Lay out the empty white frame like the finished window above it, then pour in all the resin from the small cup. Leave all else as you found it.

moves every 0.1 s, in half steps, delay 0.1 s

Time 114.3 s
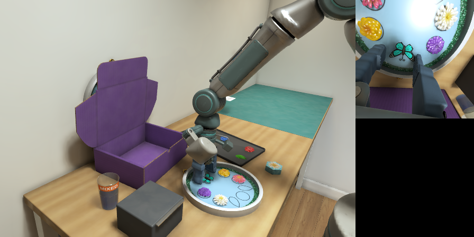C521 R522612407496600494438493422062e584479382

hold
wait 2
R502482499
R502464503
R508446523501498502500
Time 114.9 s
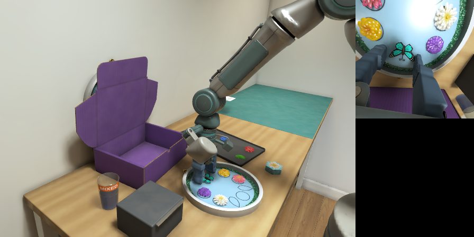C521 R522611407496600494438493422062e584478382

R517440551500496500486
R528452585500492500500
R535474609500488500500
R538490620502488499500
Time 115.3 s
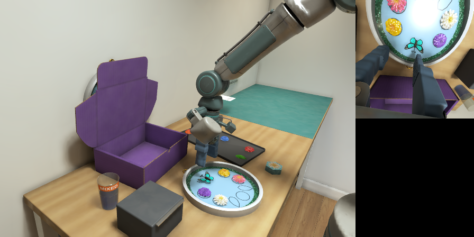C521 R525600417495600494440493420049e591475384

R538494619502488499500
R539498618502488499500
R538502618502488499500
R537508618504488498500
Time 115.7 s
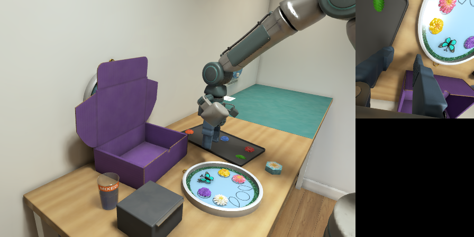C521 R532599443496600494448493415048e593479396

R538514617504488498500
R537520617504488498500
R536522613502488499500
R532522599502490499500
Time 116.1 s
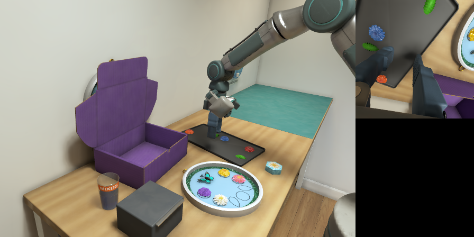C521 R540602468497600494456494411048e593487410

R527520582504492499500
R517512553
R509506531503498501500
R505502513503498501500
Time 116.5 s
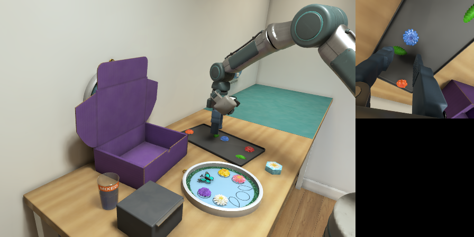C521 R545606486498600494461494408048e594496421

R502500506
R501498502
hold
hold
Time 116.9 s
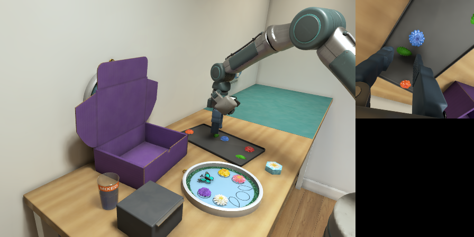C521 R546607489498600495462495408048e594497422

hold
hold
hold
R498496494
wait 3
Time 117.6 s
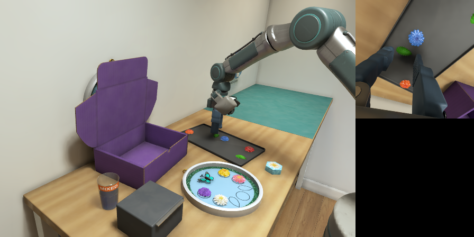C521 R546607488498600495462495408048e594497422

R498508501500506500500
R495518504499510498500
R495526504499510498500
R497524503500508500500
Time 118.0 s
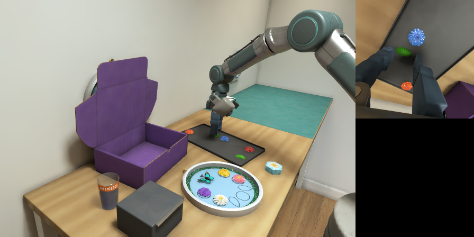C521 R545610489498600495458495410048e593499423

R500520500
R499512498
hold
hold
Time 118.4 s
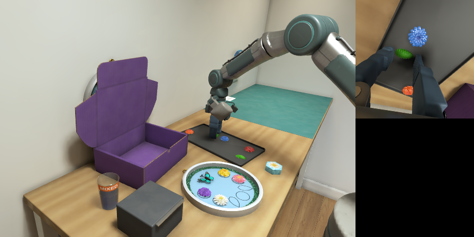C521 R545613490498600495455495411048e592501424

hold
R501498497
R503498501
R504498505500500500493
R504502505
R503508501
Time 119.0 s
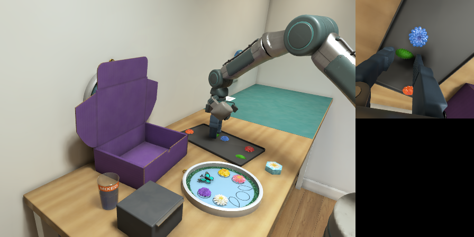C521 R545613490498600495455495411042e592501425

hold
R501508497500500500492
hold
hold
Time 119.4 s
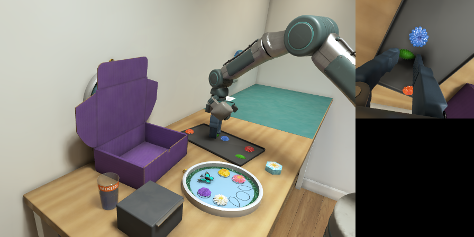C521 R545613491498600496455495411036e592502425

hold
R501504497491500504500
R501500497484500509500
R502496499475500512500
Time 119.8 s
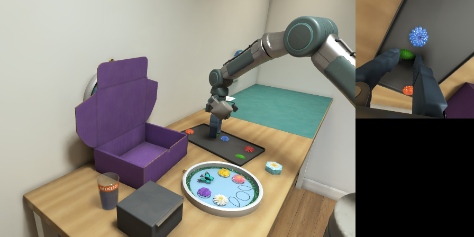C521 R545613491496600492455491411035e593502426

R504490499467500516500
R504490499466500518500
R502490500469500518500
R502492500477500513500
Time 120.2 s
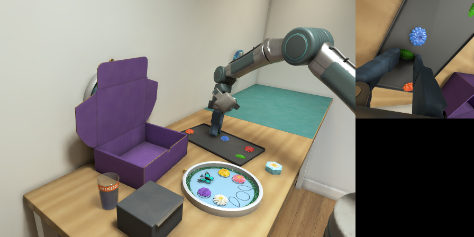C521 R545610491486595471457468415035e596509432

R502496498486500507500
R500500496492500504500
R500500496494500504500
hold
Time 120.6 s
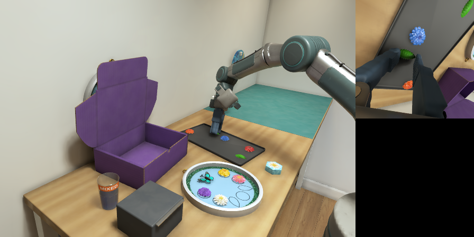C521 R545609492482591463459459419035e597515437

hold
hold
R504502494500490500500
R508502490500478500500
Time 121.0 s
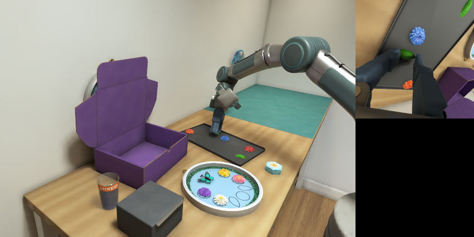C521 R546609492481591462460458419035e598515437

R512502488500462500500
R517502487498448500500
R520502487498442500500
R522502489500440500500
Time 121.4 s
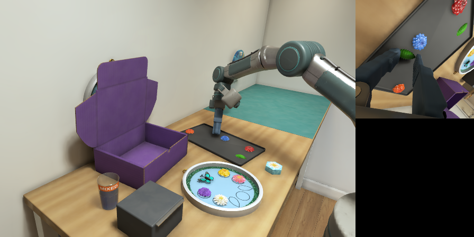C521 R548609490494591458485458411035e595519438

R523502492499440502500
R523502494497440501500
R524502497498438499500
R523502498500438500500
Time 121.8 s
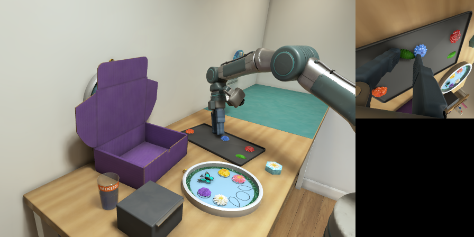C521 R553609490511591459525458413035e592522438

R523502501500440500500
R522502503499440498500
R522502505499438498500
R521502508499438498500
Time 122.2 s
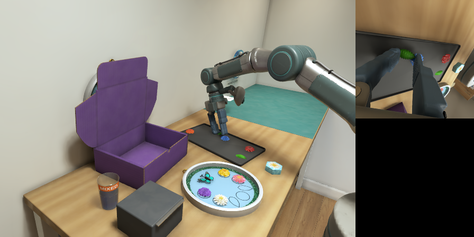C521 R557609491528591468559458431035e589522436

R520502508499440498500
R517502511500440498500
R515502513498440500500
R514502514498440500500
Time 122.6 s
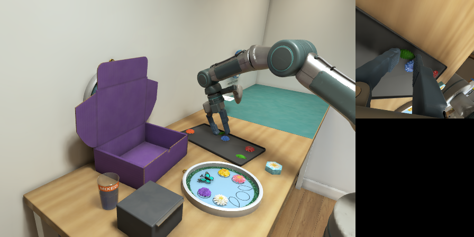C521 R561609494539591483583458463035e586518432

R512502518500438498500
R508502518500438498500
R507502517501440498500
R505502518498440499500
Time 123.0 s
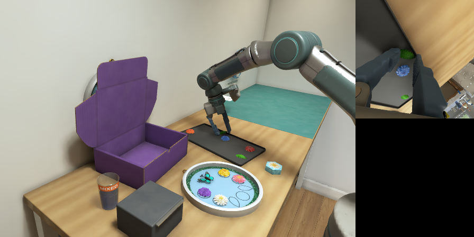C521 R562609498542591501591458502035e586512428

R503502518498442499500
R500502516499448502500
R502504510497466509500
R504504504495482512500
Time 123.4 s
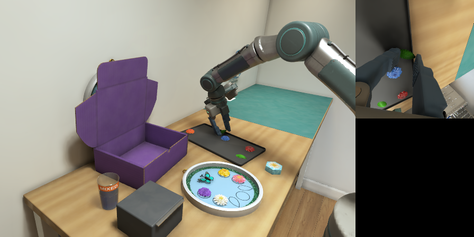C521 R562609502537591516584460536035e588506425

hold
R502500499
R500500497500500500500
hold
R500500497500500500508
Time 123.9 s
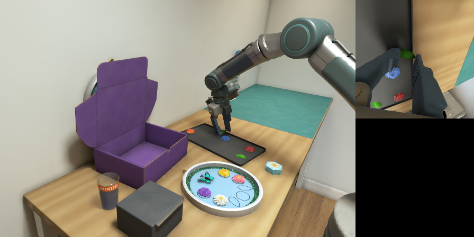C521 R563610503532594516584465541034e590503425

hold
hold
hold
hold
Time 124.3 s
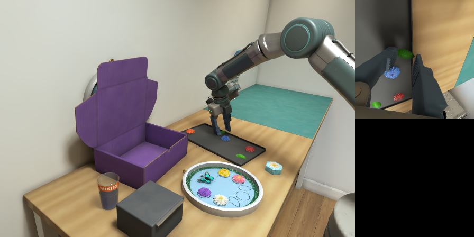C521 R563610503531594515584465541041e590503425

hold
R500484497
R500468497500502500500
R499454496501518502500
R498456494500538503507
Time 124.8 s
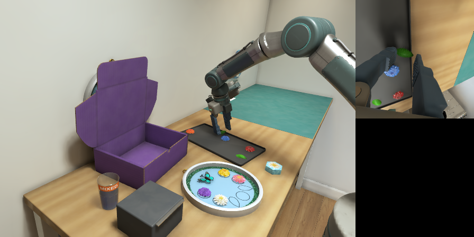C521 R563607503531594515584465541042e591502424

R494472494500554506500
R492490493499562507500
R492500490497566508500
R491500491498566508500
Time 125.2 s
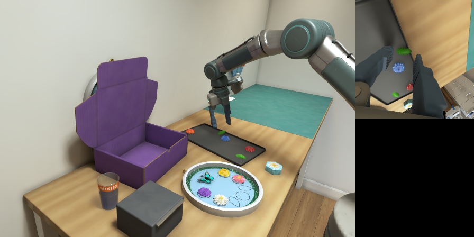C521 R561602502531595504595469508049e591505426

R492500493502566507500
R491498492503568507500
R490500492504568506500
R491498493503566508500
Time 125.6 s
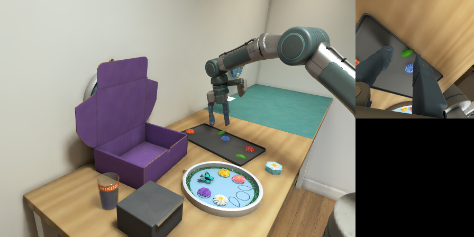C521 R559602501524597491589474462049e592509430

R492500494504566507500
R491500495507566506500
R490500494506566503500
R489498496505566504500
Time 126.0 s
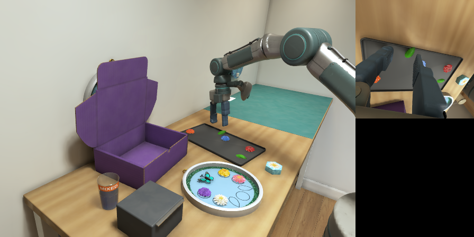C521 R558603500513598485561480423049e595509432

R491500497507568504500
R492500497508568503500
R491500495508566502500
R491500497508566501500
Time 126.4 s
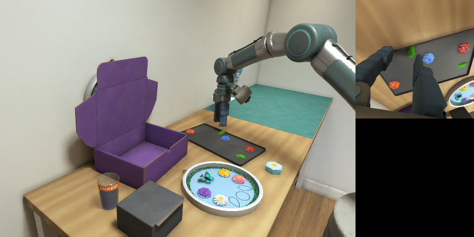C521 R556603500503599486517486402049e597506431

R493502496508566500500
R492500496508566498500
R492500497506566498500
R493500497505566497500
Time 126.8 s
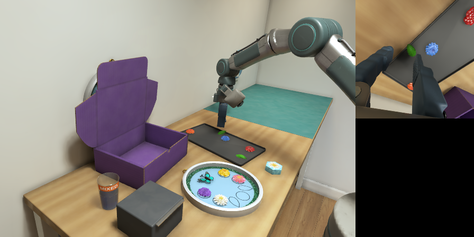C521 R554604500498600492468492405049e598502428

R495502498507566495500
R494500497507566496500
R495500496506560495500
R496500496504550496500
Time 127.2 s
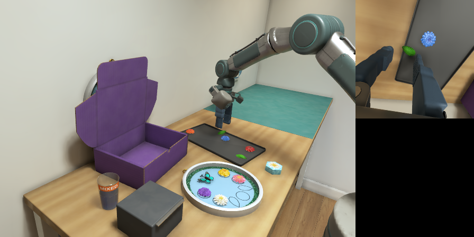C521 R552605500498600497427497431049e597500427

R497500498502534497500
R498498496501520498500
R499498497500512500500
R499498497502506501500
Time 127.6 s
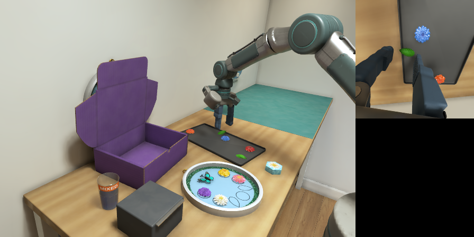C521 R551605500501600500411500454049e596500426

hold
R502496496500500500500
R501496498
hold
